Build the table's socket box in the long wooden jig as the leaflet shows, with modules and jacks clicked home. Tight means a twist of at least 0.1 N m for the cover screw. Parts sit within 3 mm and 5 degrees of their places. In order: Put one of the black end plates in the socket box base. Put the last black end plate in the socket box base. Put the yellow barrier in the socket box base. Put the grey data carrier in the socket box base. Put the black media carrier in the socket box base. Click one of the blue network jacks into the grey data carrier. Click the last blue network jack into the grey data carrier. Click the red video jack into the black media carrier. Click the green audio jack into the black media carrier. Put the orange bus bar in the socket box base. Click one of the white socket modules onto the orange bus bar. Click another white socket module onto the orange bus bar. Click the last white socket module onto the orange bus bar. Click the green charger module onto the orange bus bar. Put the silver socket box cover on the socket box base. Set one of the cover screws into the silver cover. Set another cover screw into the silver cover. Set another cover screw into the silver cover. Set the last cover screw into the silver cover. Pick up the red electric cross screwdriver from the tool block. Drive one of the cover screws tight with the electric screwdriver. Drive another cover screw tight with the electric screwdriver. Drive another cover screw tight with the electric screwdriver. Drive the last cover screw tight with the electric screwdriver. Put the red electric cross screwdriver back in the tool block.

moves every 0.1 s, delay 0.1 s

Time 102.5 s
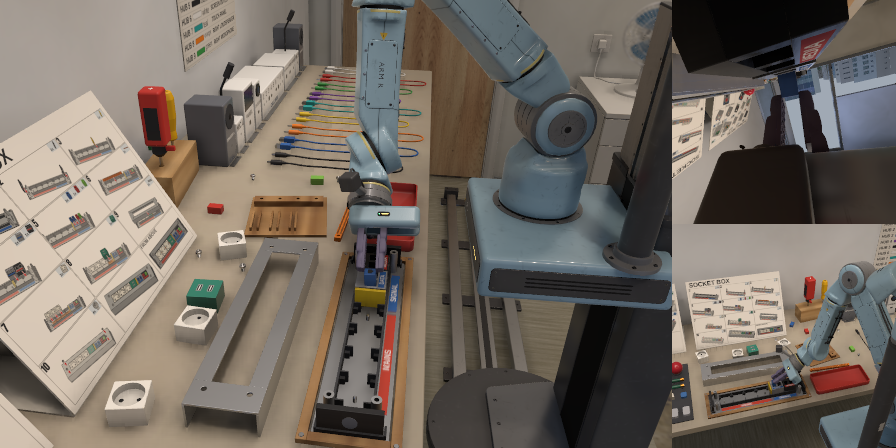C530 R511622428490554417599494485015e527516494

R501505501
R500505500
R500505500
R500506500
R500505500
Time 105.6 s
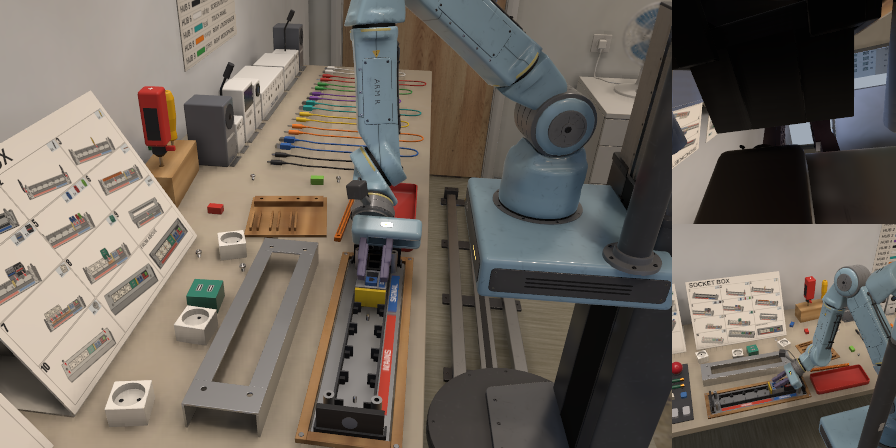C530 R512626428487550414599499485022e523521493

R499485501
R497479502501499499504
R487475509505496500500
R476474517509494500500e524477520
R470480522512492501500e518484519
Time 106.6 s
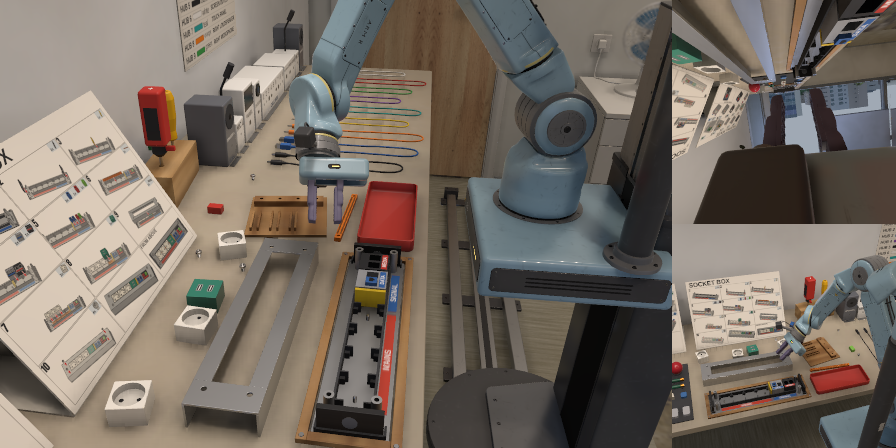C530 R491609442500570429600504503026e538507496

R453497534517488505500
R452499534517488506500
R451500534516487507500
R450501535516487509500
R450503534515487510500
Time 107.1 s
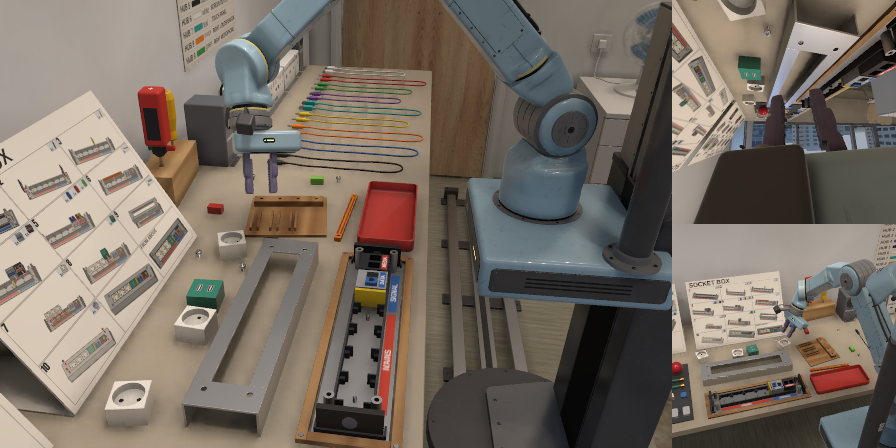C530 R465607461505589455595509528026e530514491

R450505533515487510500
R449507534514488511500
R450509533513488512500
R450512533513487512500
R456518528511489511500
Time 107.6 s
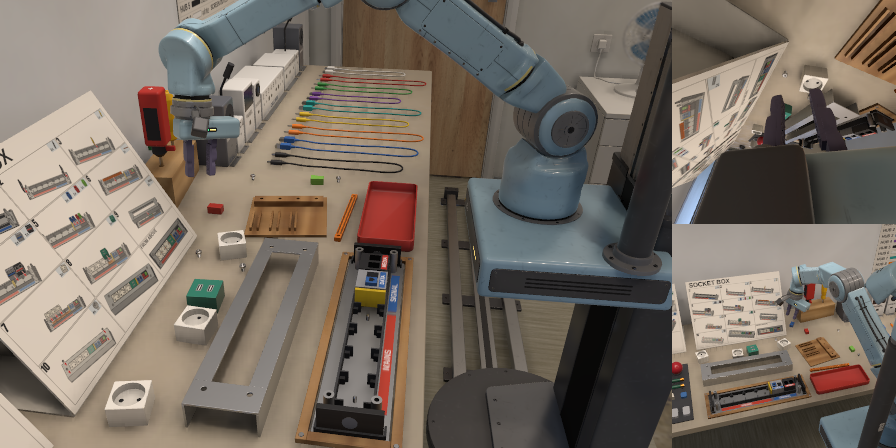C530 R437609480494598481583516554026e517529491

R464524523508491510500
R478528514505494507500
R491530505
R499529500
R501527499
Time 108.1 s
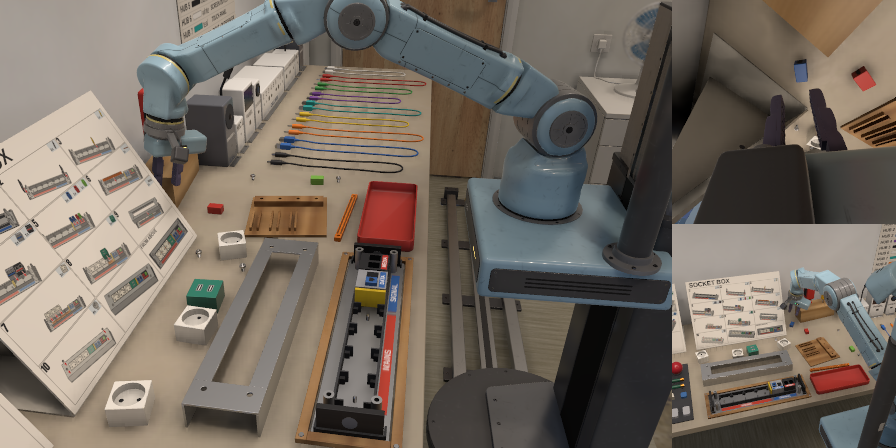C530 R421621491482598493572518567026e508543493

R501522499
R500515499
R501510500
R500505500
R500501500
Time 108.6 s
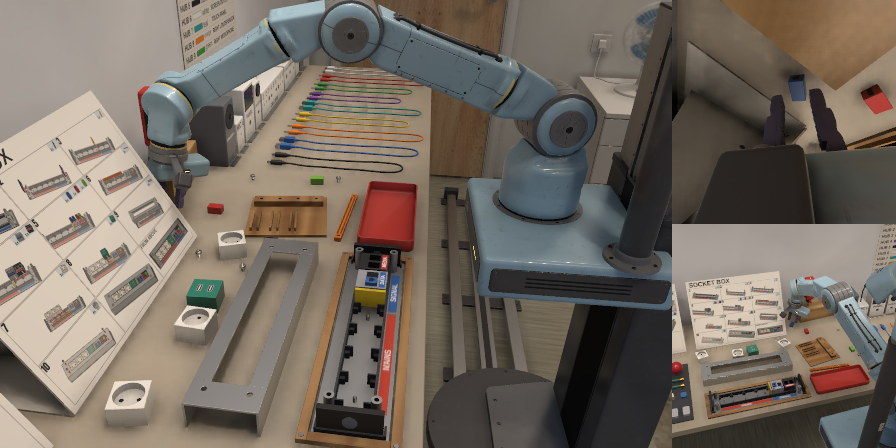C530 R421632490482598493572519567026e506548493

hold
hold
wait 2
R500506500
R500512500
R500512500
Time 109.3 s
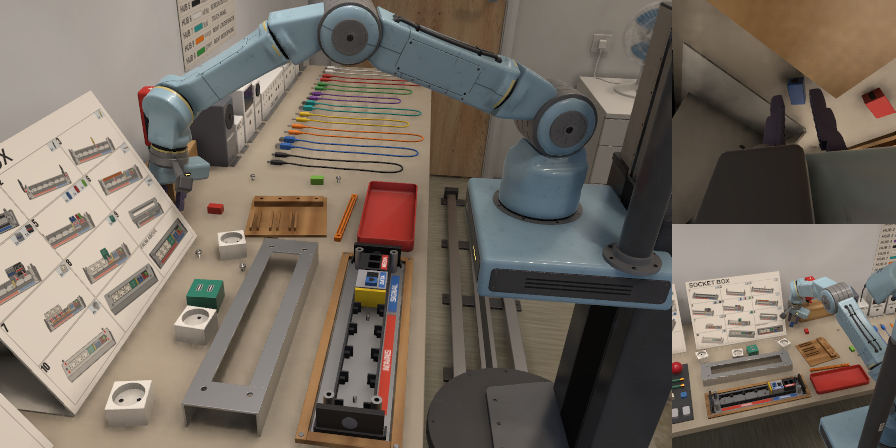C530 R421634490482598493572519567026e505548493

R500508500
R501504501
R502502501
hold
hold
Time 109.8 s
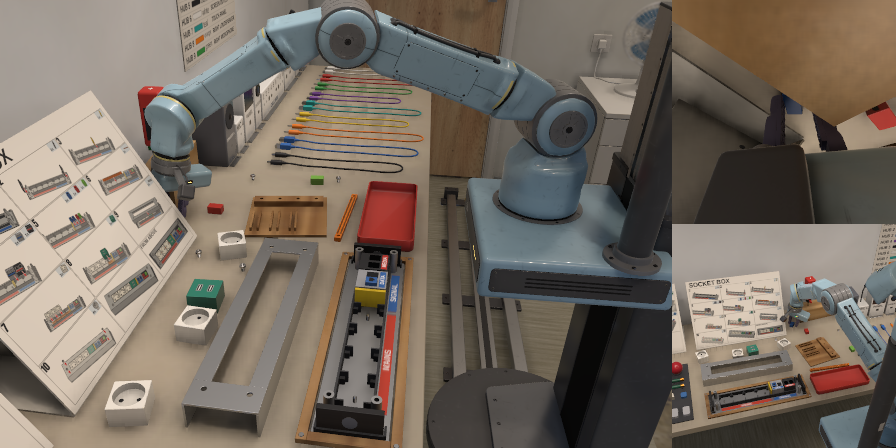C530 R422637491482598493572519567026e505550493

R499500500500500500474
hold
hold
hold
hold
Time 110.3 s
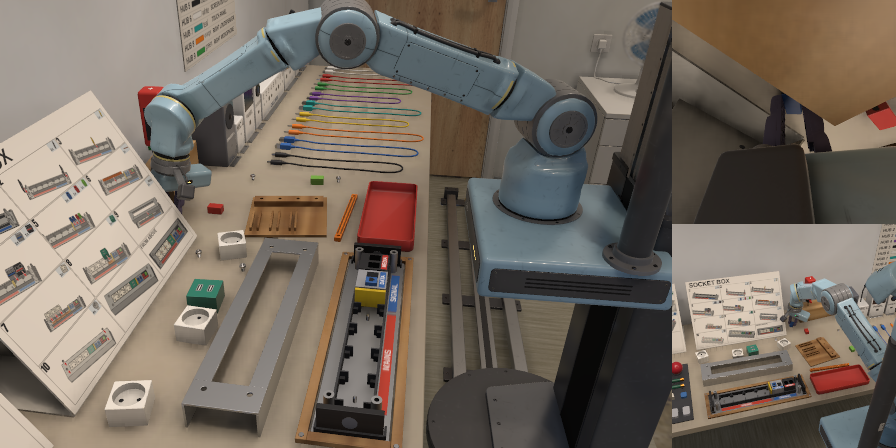C530 R422637491482598493572519567017e505550493

hold
R500497500
R500493500
R500486500
R502480500
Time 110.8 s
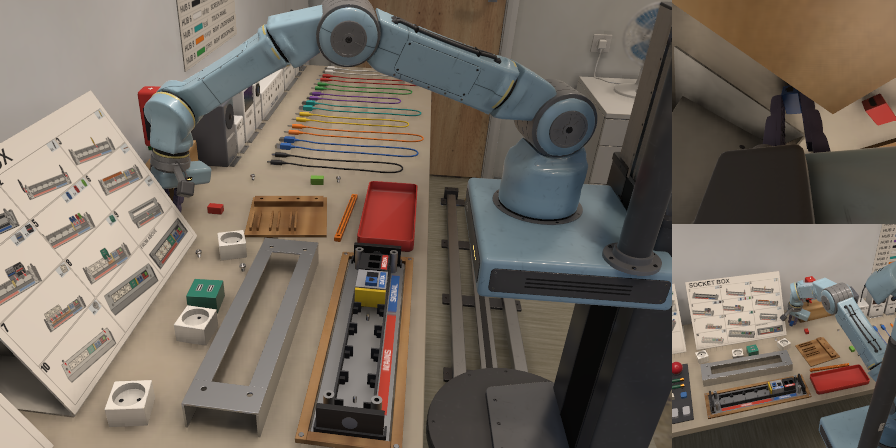C530 R422635491482598493572519567016e505549493

R508475497501505498500
R518475494503511496500
R534487488505521493500
R547501485505529491500
R545517485505528491500
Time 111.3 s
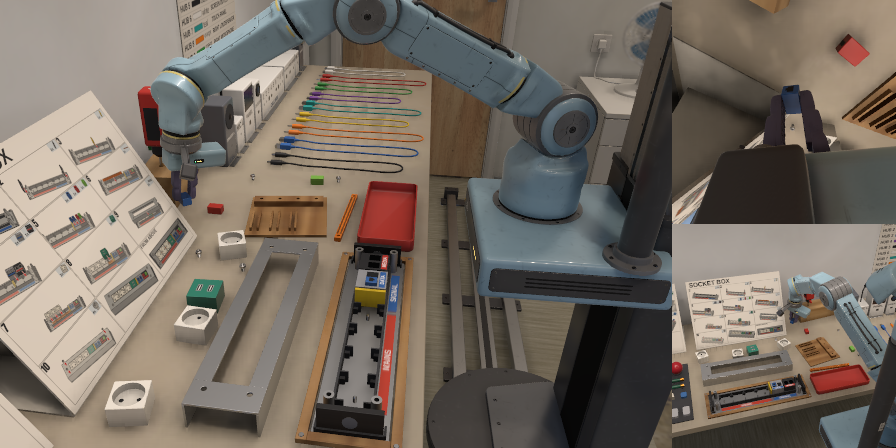C530 R433625487488599501587510549016e511538486

R534527489503522492500
R519526494501513495500
R508518497501505498500
R503510499
R500505499500500499500
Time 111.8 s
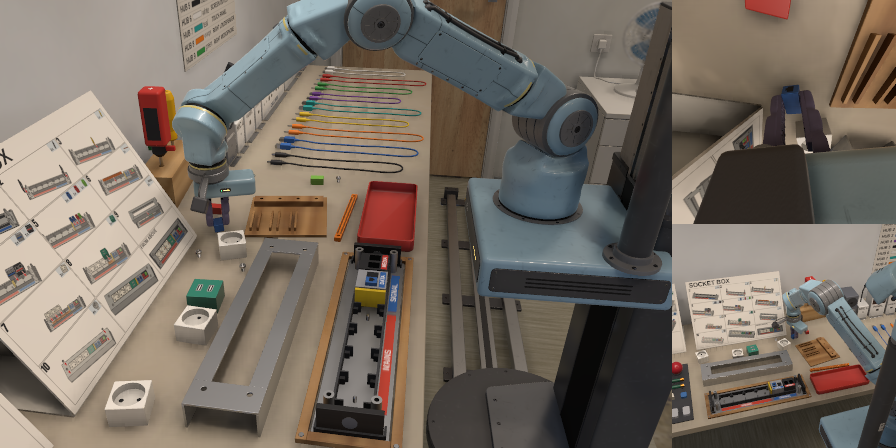C530 R446635483498600508597500523016e514538475

R500501500
hold
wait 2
R500502500
R500504500
R500504500500501501500
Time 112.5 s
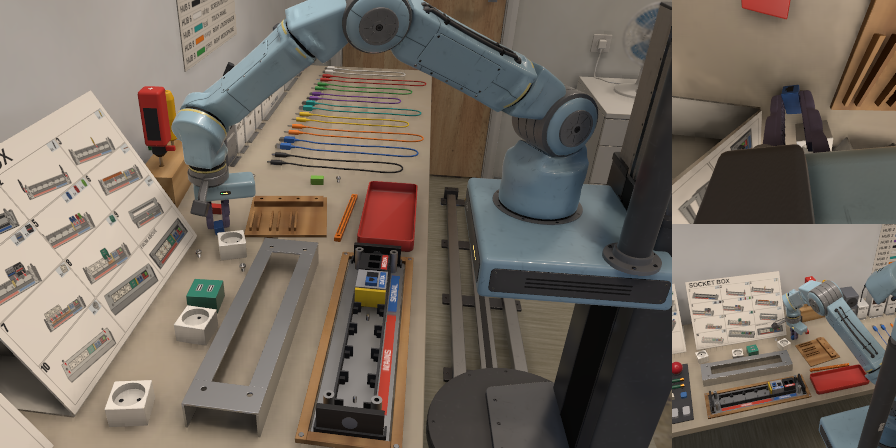C530 R446636483499600507597500523016e514539475

R500500500500500500500
hold
hold
hold
hold
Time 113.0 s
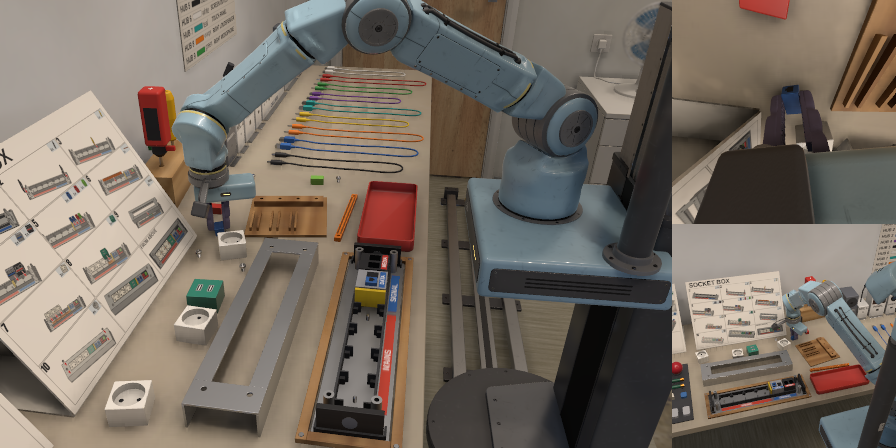C530 R446637483499600507597500523016e514539475

hold
R500500500500500500510
hold
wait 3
R499500499
R498499499
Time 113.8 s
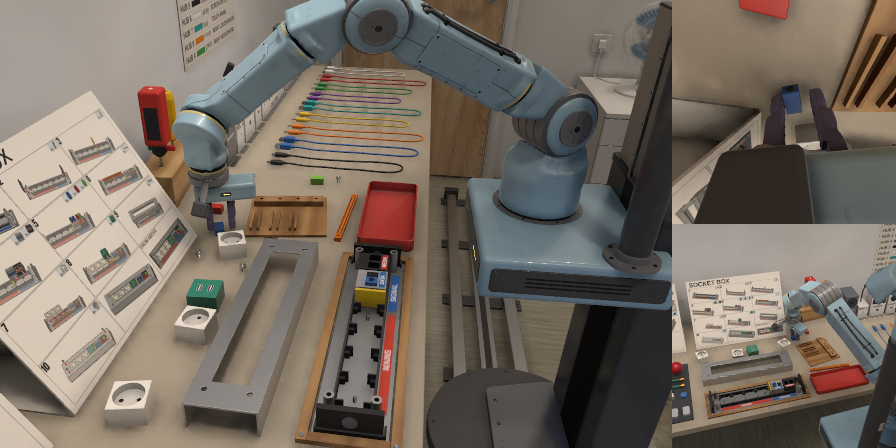C530 R446637483499600507597500523026e514539475

R498497500
R499493501
R500488501501494501500
R501484501502486501500
R501488502503473502500
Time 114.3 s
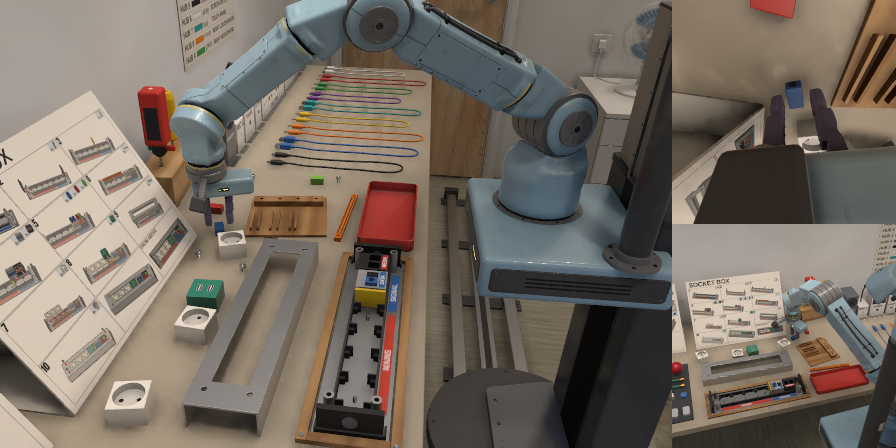C530 R445634483498600508597500526026e515537475

R500494504505460503500
R500497505506454504500
R500497504505454505500
R500498503503453506500
R500499502502453506500
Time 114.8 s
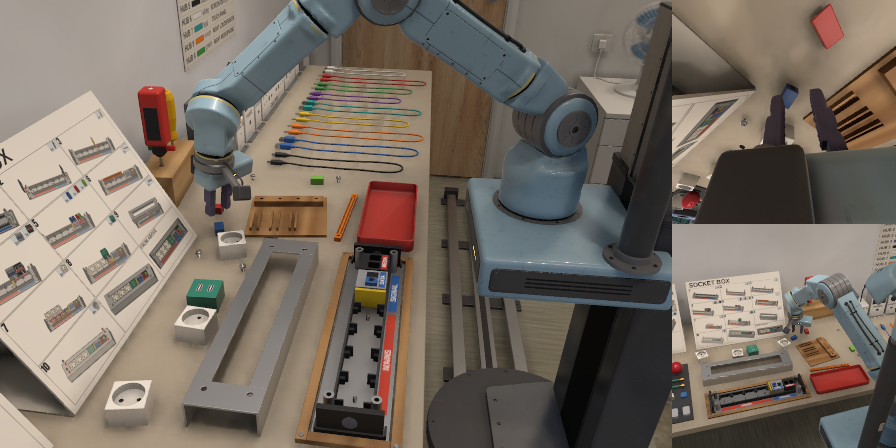C530 R445630485485598510554500584026e518529481

R501499503501453507500
R501500502500453507500
R501500501499453507500
R502500501497453507500
R503500501496455506500
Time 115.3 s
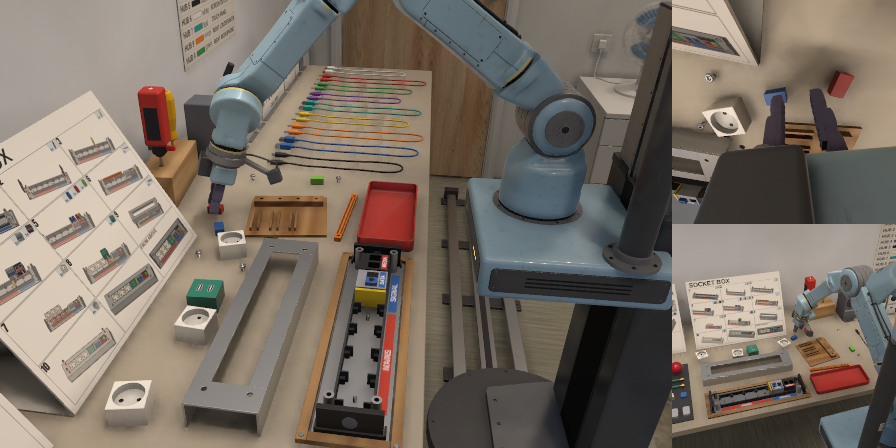C530 R445630486472596490468500595026e519525504

R503501502495457505500
R503502501495458503500
R504502502494459502500
R505502501493459502500e493540543
R505502502493461501500e492541532
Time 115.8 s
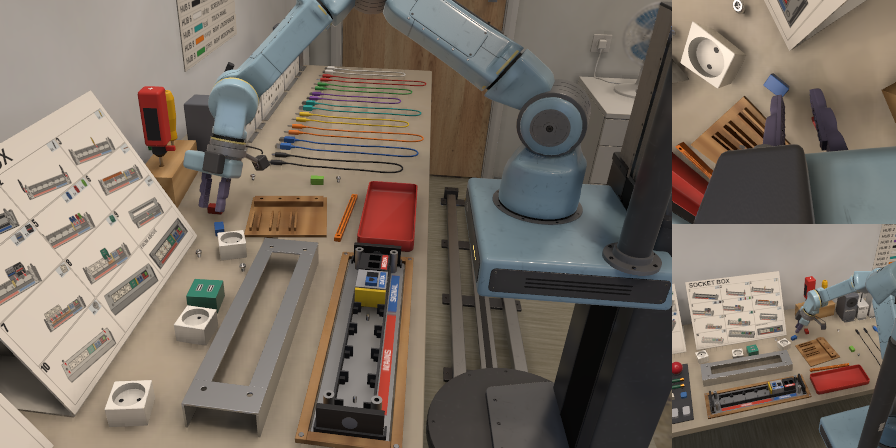C530 R447630486485591462408501539026e517537534

R504503503494465500500
R504504502496473500500
R503504501497481500500
R502503500498489499500
R500503499499495499500
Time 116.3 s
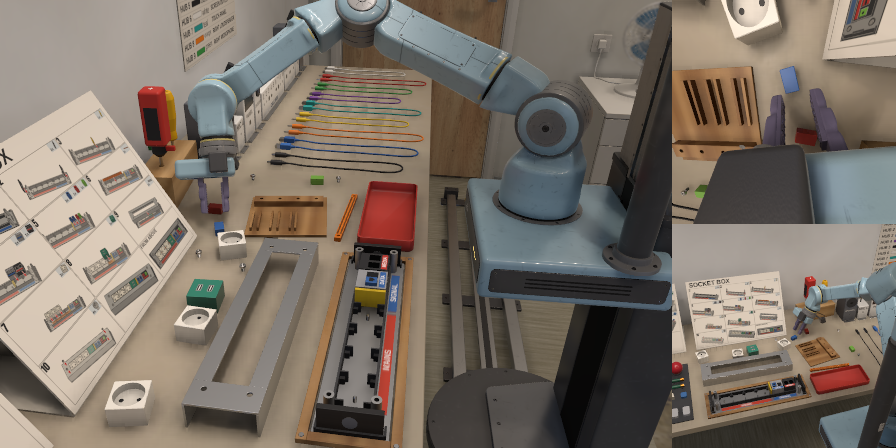C530 R450631487510587452402501482026e513553543

hold
hold
R500500501
hold
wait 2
R500508500
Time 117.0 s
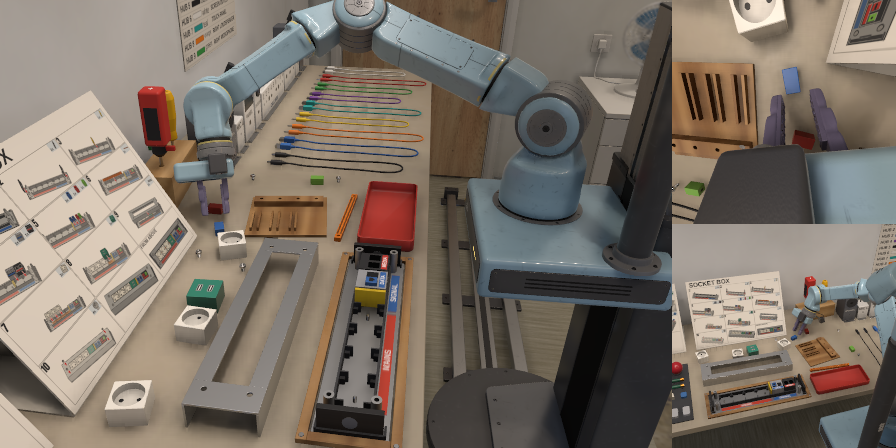C530 R450632487513586451403502478026e512555543

R500514500
R500514500
R500509501
R500505500
R498502500
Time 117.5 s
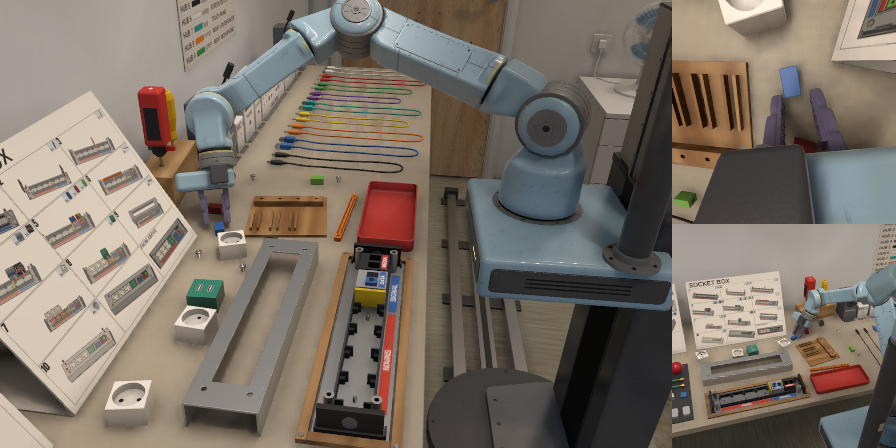C530 R450637487513586451403502478026e511558543

hold
hold
R500500500500500500474
hold
hold
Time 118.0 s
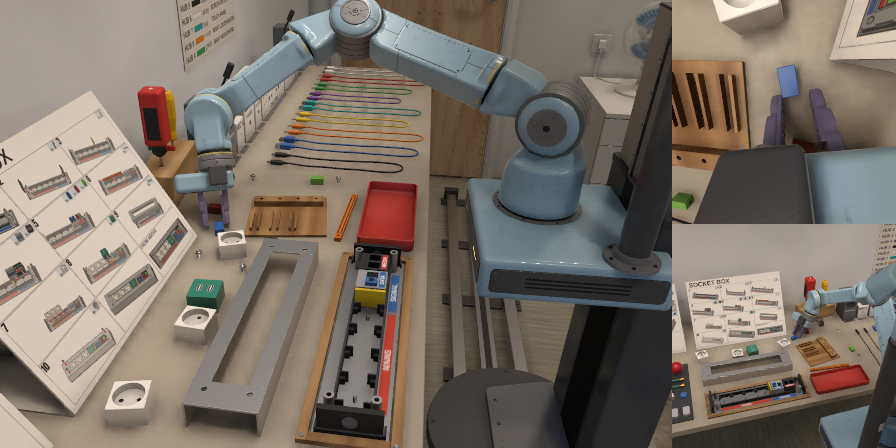C530 R449638487513586451403502478023e510559542

hold
hold
hold
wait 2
R500497500
R501492499501501501500
